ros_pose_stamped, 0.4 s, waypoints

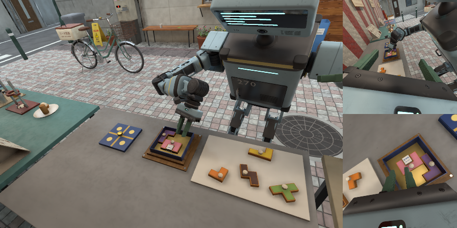R 538 -194 97, 59 -10 -80, -19 -98 -1, 25. L 338 224 347, 11 -97 -23, -90 0 -43, 110. Camera 1006 155 651, -61 -51 -61, -57 81 -11
right_pose: {position: {x: 0.5384, y: -0.1941, z: 0.0968}, orientation: {x: 0.944, y: -0.090, z: 0.315, w: 0.025}}
right_gripper: {position: 0.0250}
left_pose: {position: {x: 0.3376, y: 0.2243, z: 0.3468}, orientation: {x: 0.451, y: -0.641, z: 0.545, w: 0.298}}
left_gripper: {position: 0.1100}

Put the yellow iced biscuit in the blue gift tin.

right_pose: {position: {x: 0.4805, y: -0.0652, z: 0.0937}, orientation: {x: 0.950, y: -0.038, z: 0.310, w: 0.007}}
right_gripper: {position: 0.0436}
left_pose: {position: {x: 0.3377, y: 0.2248, z: 0.3467}, orientation: {x: 0.451, y: -0.641, z: 0.545, w: 0.298}}
